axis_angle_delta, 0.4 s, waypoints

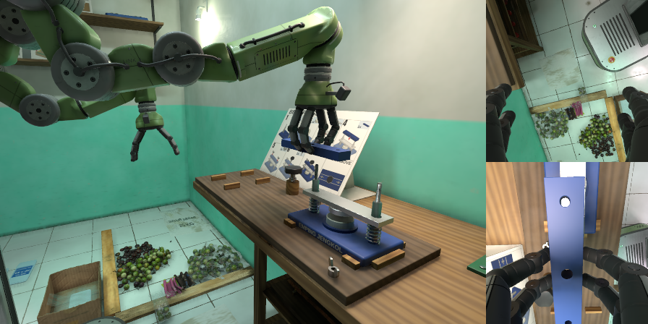R 533 -485 194, 0 1 -100, -97 24 0, 30, tips 19 -23 146, 18 23 146, -18 23 146, -18 -23 146. L 383 58 113, 3 -16 -99, -85 52 -11, 126, tips 18 74 147, 18 -74 147, -18 -74 147, -18 74 147. Base. Camera -7 -824 304, 66 71 -23, 73 -68 0

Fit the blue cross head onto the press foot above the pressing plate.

right position: -3.3 -8.8 0.9; rotation: -0.99 0.00 -0.13 0.3; gripper: 1.5; thumb: 0.0 2.4 -1.1; index: 0.0 -3.5 -1.7; middle: 0.0 -3.6 -1.8; ring: 0.0 3.5 -1.7
left position: 0.0 0.0 0.0; rotation: -0.73 -0.68 -0.03 0.1
base: 0.0 0.0 0.0
